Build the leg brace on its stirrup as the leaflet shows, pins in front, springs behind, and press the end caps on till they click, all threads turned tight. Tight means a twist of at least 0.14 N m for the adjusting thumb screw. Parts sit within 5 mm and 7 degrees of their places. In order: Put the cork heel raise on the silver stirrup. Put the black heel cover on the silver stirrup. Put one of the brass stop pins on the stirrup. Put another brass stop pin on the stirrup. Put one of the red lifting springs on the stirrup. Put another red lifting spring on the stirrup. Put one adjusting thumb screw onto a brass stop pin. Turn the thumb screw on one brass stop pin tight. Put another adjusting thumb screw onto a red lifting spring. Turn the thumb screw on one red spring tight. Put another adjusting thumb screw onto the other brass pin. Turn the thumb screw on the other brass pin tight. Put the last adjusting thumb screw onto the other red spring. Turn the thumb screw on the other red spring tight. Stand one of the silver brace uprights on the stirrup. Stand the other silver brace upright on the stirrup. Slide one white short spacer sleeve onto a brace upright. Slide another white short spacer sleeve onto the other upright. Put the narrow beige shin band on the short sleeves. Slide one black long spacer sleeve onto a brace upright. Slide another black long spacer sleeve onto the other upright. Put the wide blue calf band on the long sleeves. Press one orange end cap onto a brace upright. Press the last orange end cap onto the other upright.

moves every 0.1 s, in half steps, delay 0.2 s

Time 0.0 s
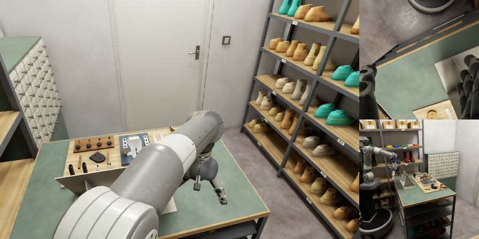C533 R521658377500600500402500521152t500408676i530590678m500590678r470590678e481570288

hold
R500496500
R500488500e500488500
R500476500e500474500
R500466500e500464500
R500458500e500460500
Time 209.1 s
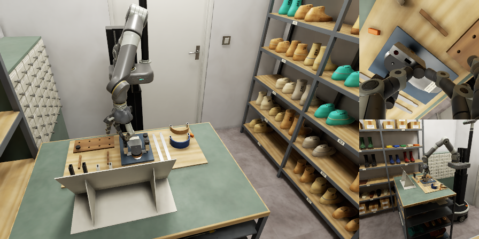C533 R435684487500600500435500576019t500477676i530595676m500520678r470595676e450552563

R500498500500600500500
R500498500500600500500
R500498500501588501500
R500498500501570501500
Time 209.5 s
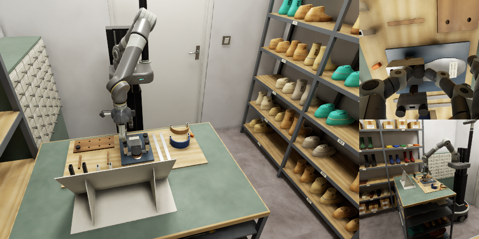C533 R435684487501600500508500600019t500477676i530595676m500520678r470595676e460558564

R499498501500540500500
hold
R499498501500502500500
hold
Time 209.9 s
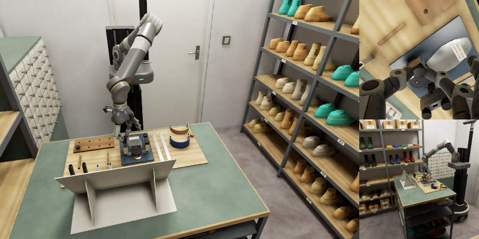C533 R435684487500600500540500592019t500477676i530595676m500520678r470595676e465561565

hold
Rt500506498m500492497
Rt500502499m500497499
Rt500499500m500501500
Rt500498500m500502500
Rt500497500m500503500
Rt500496500m500504500
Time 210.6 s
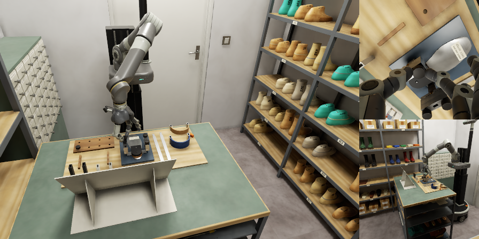C533 R435683487500600500541500591023t500475676i530595676m500522678r470595676e465561565

hold
Ri500512494r500512494
Ri500518490r500517491
Ri500519489m500501500r500517490
R500500500500494500500i500515489r500516489
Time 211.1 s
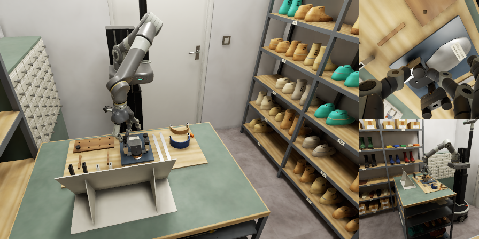C533 R435683487500600500541500591030t500472676i530600674m500525678r470600674e465561565

R500500500500470500500i500513490r500513490
R500500500500440500500i500510492r500510493
R499500501500418500500r500507495
R500498500500404500500
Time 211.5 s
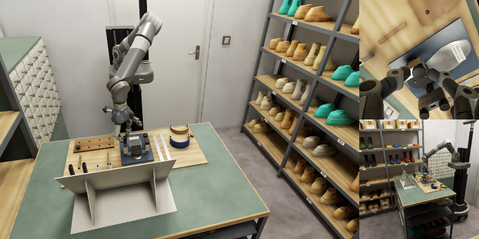C533 R435683487500600500525500597031t500472676i530620661m500526678r470619661e462559564

R499498499500398500500i500501499r500501499
R499500499500400500500e448472494
R500500500499400499500
R499498501499400499500r500502498
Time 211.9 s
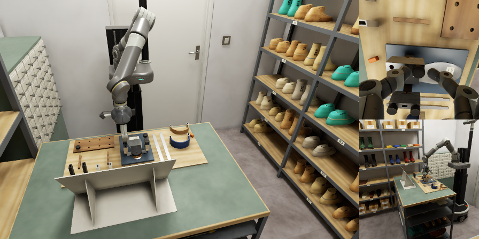C533 R435683487500600500453500588031t500472676i530624658m500526678r470624658e452553563

R500498500500398500500
R501500499500398500500i500502498
R499500499500400500500r500503497
R499500499500400500500
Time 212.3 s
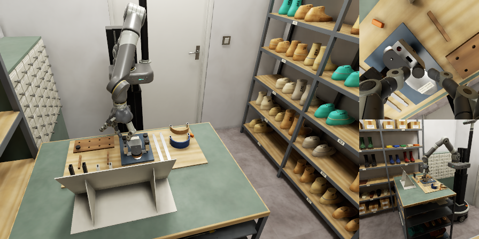C533 R435683487500600500404500529031t500472676i530623658m500526678r470622659e442549561

R500498500500400500500
R500500500500400500500
R500500500500400500500
R500500500501400499500
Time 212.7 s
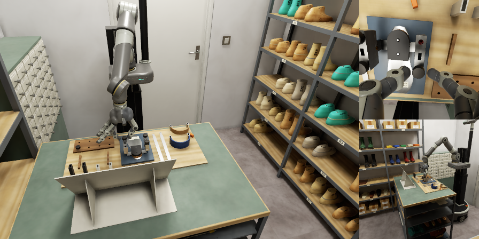C533 R435683487500600499412499453031t500472676i530623659m500526678r470622659e434547560

R500500500503400500500r500504496
R500500500500398500500
R501500501500398500500
R500498500500400500500
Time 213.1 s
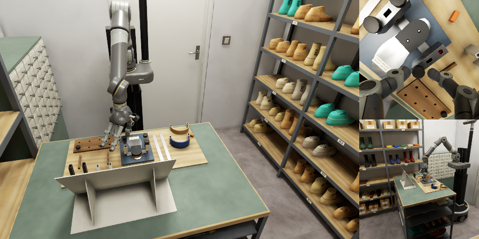C533 R435683487500600500471500404031t500472676i530623659m500526678r470622659e426547559

R501500499500400500500
R500500500500402500500
R501500501500412500500
R501500501500428500500
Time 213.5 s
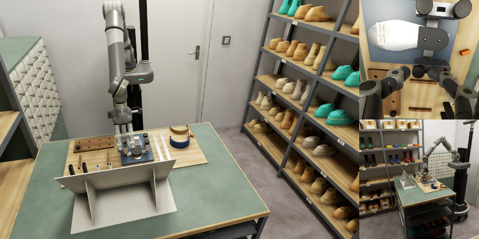C533 R435683487500600500547500412031t500472676i530623659m500526678r470622659e418547558

R500500500500460500500
hold
hold
Rt500505500i500502498m500496500r500502498
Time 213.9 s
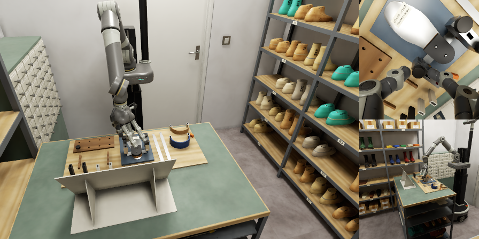C533 R435683487500600499580500441031t500472676i530623659m500526678r470622659e415547557

Rt500506500m500495500
Rt500506500m500495500
Rt500503500m500495500r500503497
Rt500500499m500495500
